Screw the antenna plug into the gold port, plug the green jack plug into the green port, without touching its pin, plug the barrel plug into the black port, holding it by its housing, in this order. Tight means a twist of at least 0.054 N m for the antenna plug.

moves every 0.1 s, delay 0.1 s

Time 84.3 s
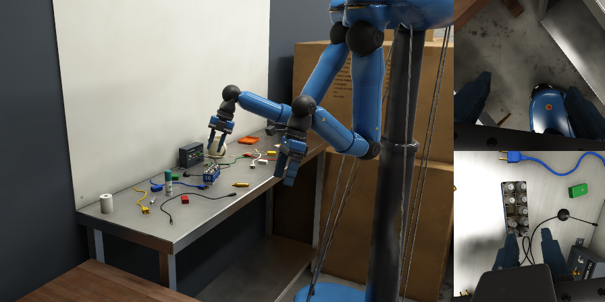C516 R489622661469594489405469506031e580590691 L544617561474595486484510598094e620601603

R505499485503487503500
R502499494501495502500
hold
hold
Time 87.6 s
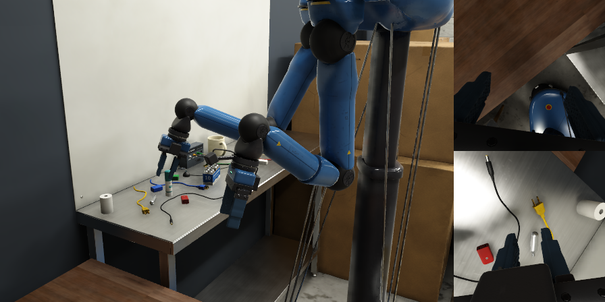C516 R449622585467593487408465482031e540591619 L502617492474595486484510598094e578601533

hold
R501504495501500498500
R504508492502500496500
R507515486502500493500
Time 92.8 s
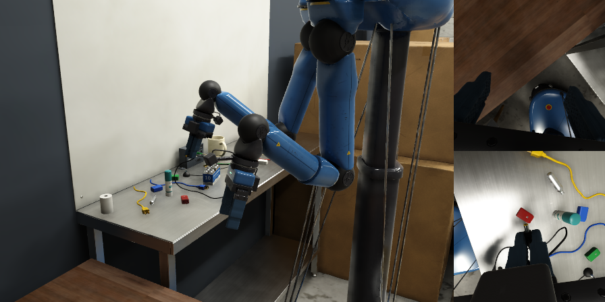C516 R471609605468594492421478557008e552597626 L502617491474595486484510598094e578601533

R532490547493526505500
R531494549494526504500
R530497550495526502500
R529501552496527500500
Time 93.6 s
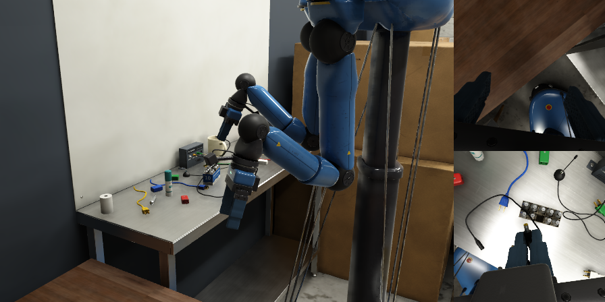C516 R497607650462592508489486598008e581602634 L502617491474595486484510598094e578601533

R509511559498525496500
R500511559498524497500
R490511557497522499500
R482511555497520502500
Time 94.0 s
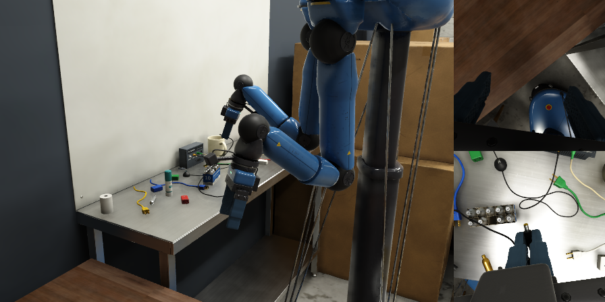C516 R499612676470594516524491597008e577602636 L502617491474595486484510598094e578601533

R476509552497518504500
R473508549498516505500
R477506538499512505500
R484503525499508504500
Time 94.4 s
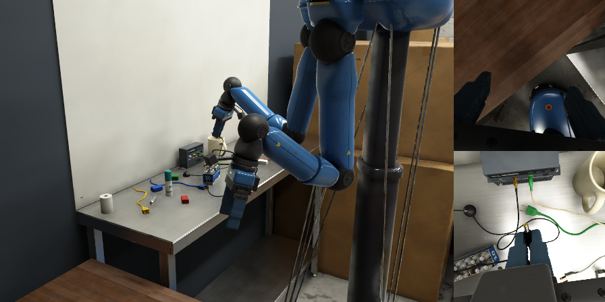C516 R489616697470593519548498588008e565600645 L502617491474595486484510598094e578601533

R491501513
hold
hold
hold
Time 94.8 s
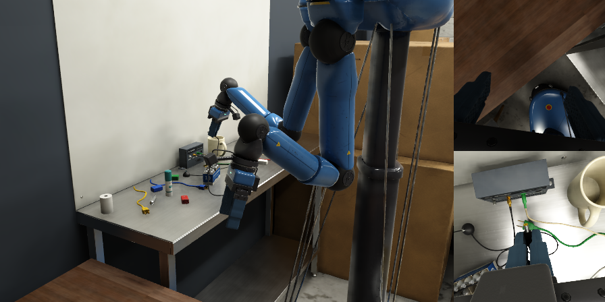C516 R485616702468593520552500585008e561599648 L502617491474595486484510598094e578601533

R499505503499500499500
R497511506498500497500
R495518510496500494500
R494524514495500492500
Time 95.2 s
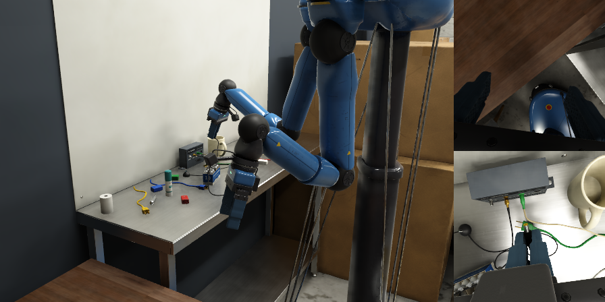C516 R485620704471594518552500585008e560598649 L502617491474595486484510598094e578601533

R493527515494500490500
R493526514494501489500
R494524512494501489500
R494521510494500490500
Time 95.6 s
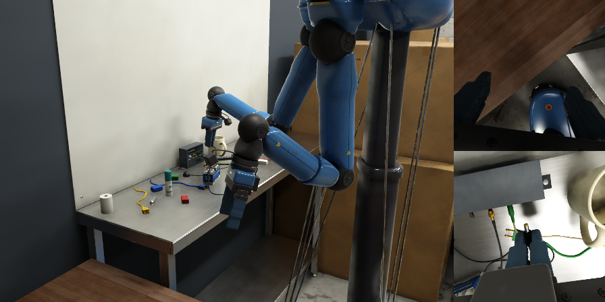C516 R481632710487599508553500585008e551594656 L502617491474595486484510598094e578601533

R495517507494500491500
R496513505495500493500
R497508503498500496500
R498505501
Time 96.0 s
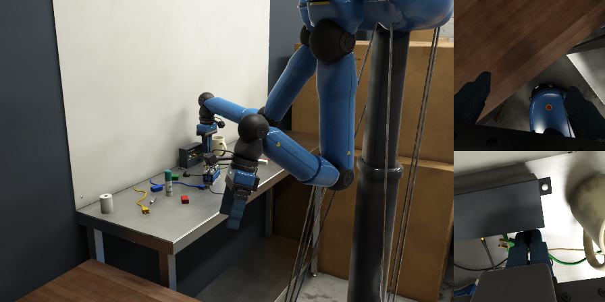C516 R479639713500600500553500585008e542589663 L502617491474595486484510598094e578601533

hold
hold
hold
hold
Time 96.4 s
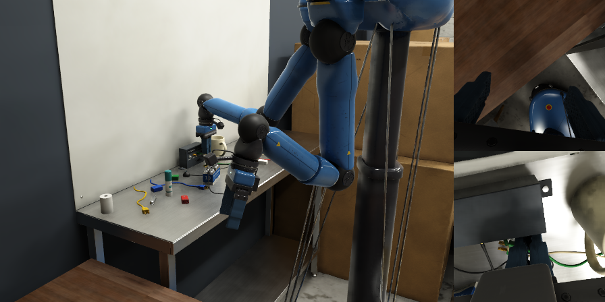C516 R479640713500600500553500585008e542588664 L502617491474595486484510598094e578601533

R500500501
R499500502
R497500503
R496500503
R496500503
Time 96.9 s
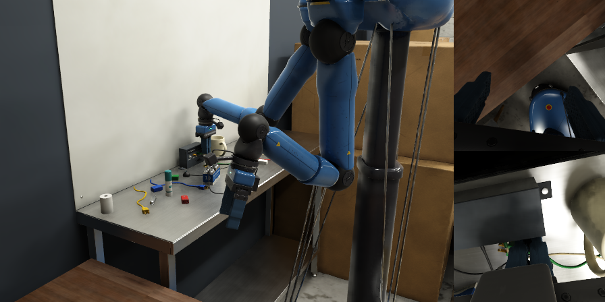C516 R478640714500600500553500585008e541588664 L502617491474595486484510598094e578601533

R495500504
R495500504
R494500505
R493500505500500501500
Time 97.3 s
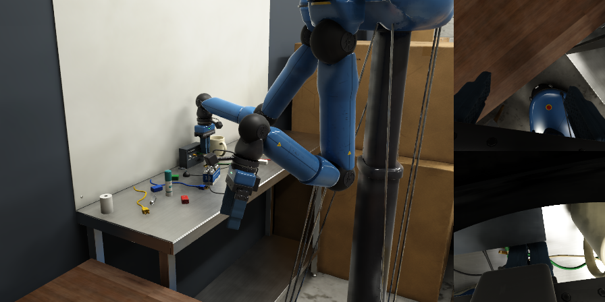C516 R477640714501600500552500585008e539586665 L502617491474595486484510598094e578601533

R492501506
R492501506
hold
R494500505
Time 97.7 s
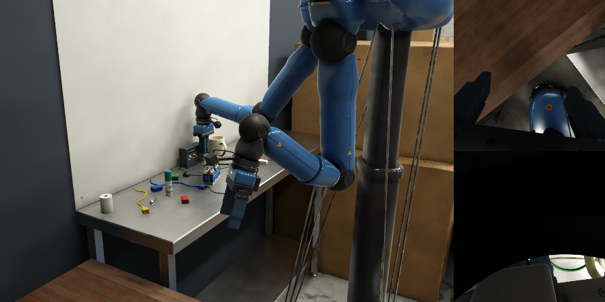C516 R476640715501600499552500585008e538585667 L502617491473595486484510598094e578601533

hold
hold
R497500503
R500500501
R501500500
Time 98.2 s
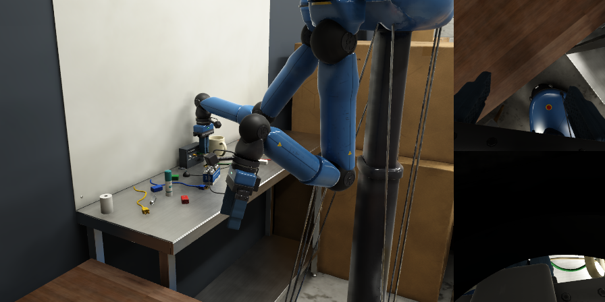C516 R476640715501600499552500585008e538585667 L502617491474595486484510598094e578601533

hold
R501500500
hold
hold
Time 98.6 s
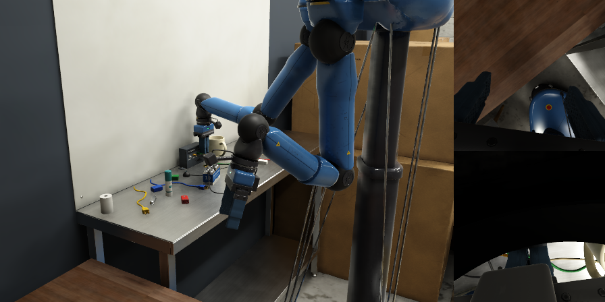C516 R476640715500600500552500585008e539586666 L502617491474595486484510598094e578601533

hold
R500499500500500500510
R499499501500500500507
hold
hold
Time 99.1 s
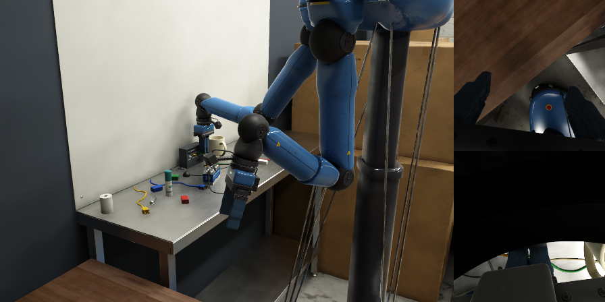C516 R476640715500600500552500585011e539586666 L502617491474595486484510598094e578601533

hold
hold
hold
hold
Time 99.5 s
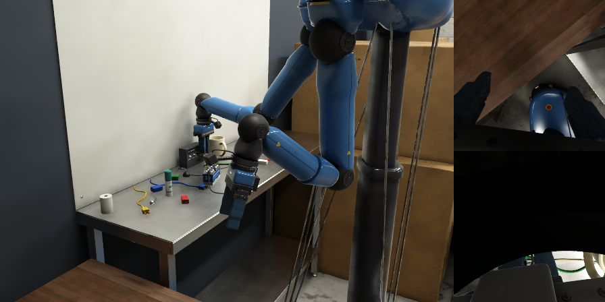C516 R476640715500600500552500585015e539586666 L502617491474595486484510598094e578601533

R504493498
R507486495501500501525
R511479492505500506500
R514473489509500512500
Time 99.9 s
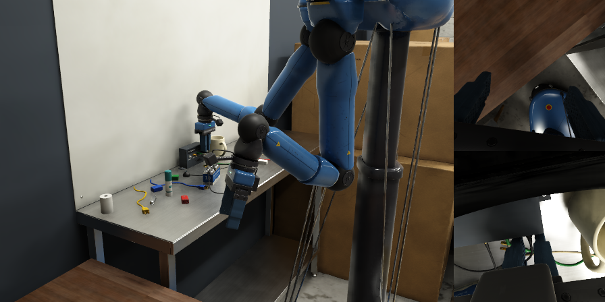C516 R478636714497600502552500585015e541587665 L502617491474595486484510598094e578601533

R520470483510500514540
R529470475509500512540
R534472470507500510528
R533475470504500509500
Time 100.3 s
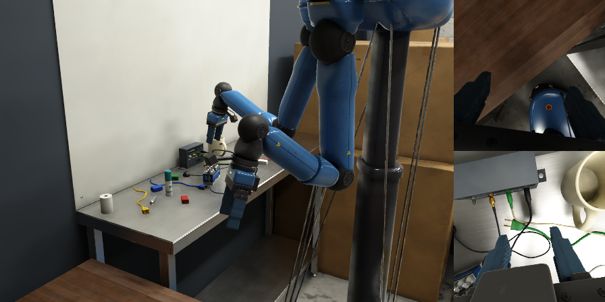C516 R489623705479596516553498585060e556597652 L502617491474595486484510598094e578601533

R527479475502499507500
R518484483502499505500
R509490491501500503500
R503496497
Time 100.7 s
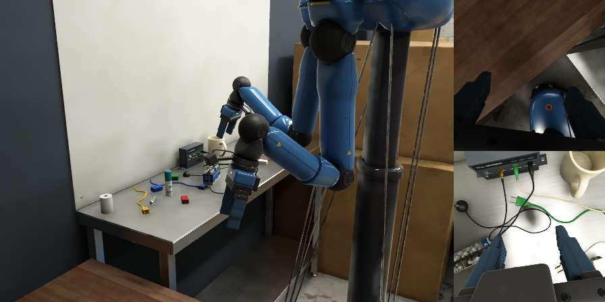C516 R499614695469593520552499585066e570601642 L502617491474595486484510598094e578601533

hold
hold
hold
hold
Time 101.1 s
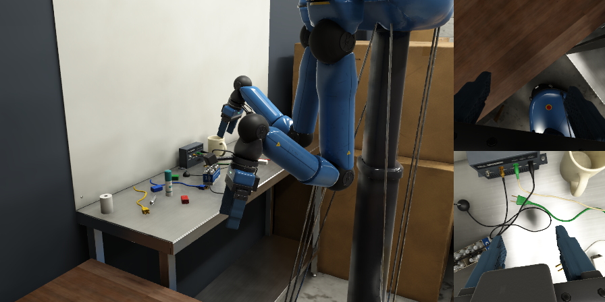C516 R499614695468593519552500585066e571601641 L502617491474595486484510598094e578601533

hold
hold
hold
R500500500
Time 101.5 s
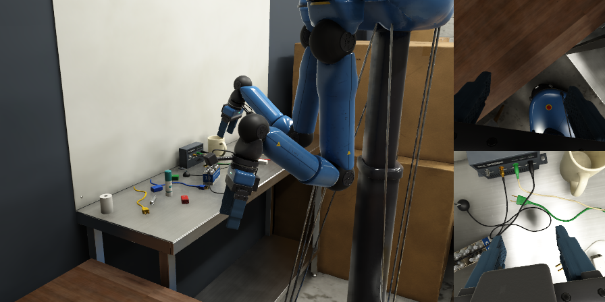C516 R499614695468593519552500585066e571601641 L502617491474595486484510598094e578601533

hold
hold
hold
hold
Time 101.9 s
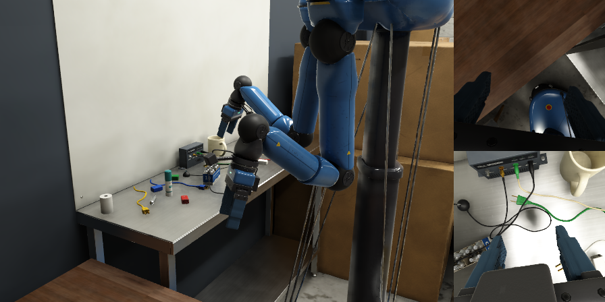C516 R499614695468593519552500585066e571601641 L502617491474595486484510598094e578601533

done
